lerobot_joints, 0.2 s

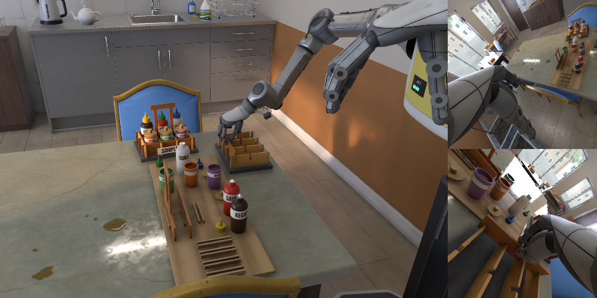R joints 31 80 -82 92 -20 -18 99, 557 -515 84, 13 -18 -97, 97 22 9, 0, tips 18 44 134, 25 59 135, 7 59 135, -11 46 60. L joints 21 86 26 130 103 -93 25, 454 399 590, 0 0 -100, -91 42 0, 104, tips 9 10 133, 25 -112 135, 7 -113 135, -11 -113 131. Torso joints 836. Base. Camera 694 829 763, -8 -88 -47, -100 8 1
{"right_j1.pos": 31.3, "right_j2.pos": 80.2, "right_j3.pos": -82.4, "right_j4.pos": 91.9, "right_j5.pos": -19.6, "right_j6.pos": -17.6, "right_j7.pos": 99.3, "right_grip.pos": 0, "right_thumb_x.pos": 17.5, "right_thumb_y.pos": 44.1, "right_thumb_z.pos": 133.8, "right_index_x.pos": 25.3, "right_index_y.pos": 59.5, "right_index_z.pos": 135.2, "right_middle_x.pos": 6.9, "right_middle_y.pos": 59.1, "right_middle_z.pos": 135.1, "right_ring_x.pos": -10.8, "right_ring_y.pos": 46.3, "right_ring_z.pos": 60.0, "left_j1.pos": 21.0, "left_j2.pos": 86.2, "left_j3.pos": 26.3, "left_j4.pos": 129.8, "left_j5.pos": 103.4, "left_j6.pos": -92.8, "left_j7.pos": 25.4, "left_grip.pos": 100, "left_thumb_x.pos": 8.8, "left_thumb_y.pos": 10.0, "left_thumb_z.pos": 133.1, "left_index_x.pos": 24.9, "left_index_y.pos": -112.4, "left_index_z.pos": 134.9, "left_middle_x.pos": 6.5, "left_middle_y.pos": -112.6, "left_middle_z.pos": 135.3, "left_ring_x.pos": -11.3, "left_ring_y.pos": -113.2, "left_ring_z.pos": 131.3, "t1.pos": 835.9, "forward.pos": 0.0, "left.pos": 0.0, "turn_left.pos": 0.0}

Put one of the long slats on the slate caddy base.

{"right_j1.pos": 30.4, "right_j2.pos": 79.4, "right_j3.pos": -81.6, "right_j4.pos": 91.0, "right_j5.pos": -20.2, "right_j6.pos": -17.4, "right_j7.pos": 99.4, "right_grip.pos": 0, "right_thumb_x.pos": 22.5, "right_thumb_y.pos": 92.2, "right_thumb_z.pos": 102.8, "right_index_x.pos": 19.5, "right_index_y.pos": 32.5, "right_index_z.pos": 120.3, "right_middle_x.pos": 4.0, "right_middle_y.pos": 33.7, "right_middle_z.pos": 118.5, "right_ring_x.pos": -10.8, "right_ring_y.pos": 45.9, "right_ring_z.pos": 60.1, "left_j1.pos": 21.0, "left_j2.pos": 86.2, "left_j3.pos": 26.3, "left_j4.pos": 129.8, "left_j5.pos": 103.4, "left_j6.pos": -92.8, "left_j7.pos": 25.4, "left_grip.pos": 100, "left_thumb_x.pos": 8.8, "left_thumb_y.pos": 9.9, "left_thumb_z.pos": 133.1, "left_index_x.pos": 24.9, "left_index_y.pos": -112.5, "left_index_z.pos": 134.8, "left_middle_x.pos": 6.5, "left_middle_y.pos": -112.6, "left_middle_z.pos": 135.3, "left_ring_x.pos": -11.3, "left_ring_y.pos": -113.2, "left_ring_z.pos": 131.3, "t1.pos": 836.0, "forward.pos": 0.0, "left.pos": -0.1, "turn_left.pos": 0.0}
